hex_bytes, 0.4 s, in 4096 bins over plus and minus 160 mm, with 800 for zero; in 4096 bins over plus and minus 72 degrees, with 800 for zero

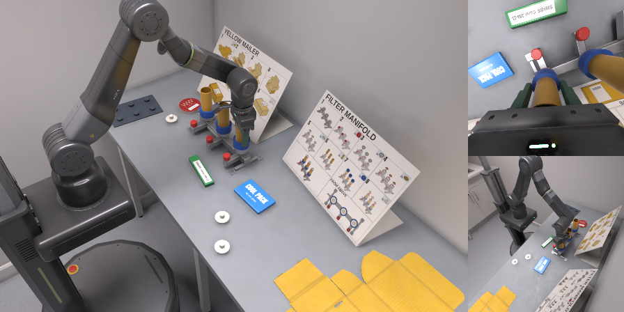R 29 970 1050, 0 100 0, -32 0 95, 58. Base. Camera 1087, 0 71 70, 100 0 0

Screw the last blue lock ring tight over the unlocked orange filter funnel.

80B81280A8008008007E1800800800
